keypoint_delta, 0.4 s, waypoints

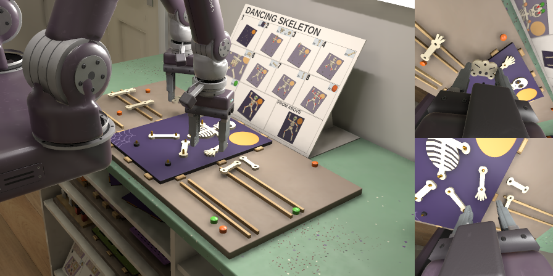R 14 543 1036, 0 100 0, 94 0 -35, 56. L -51 539 1279, 0 100 0, 97 0 -23, 56. Base. Camera 610, 1 46 89, 100 -2 0

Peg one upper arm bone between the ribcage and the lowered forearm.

R553505452513501520489501478 L505500392473500471523500525 B500500500
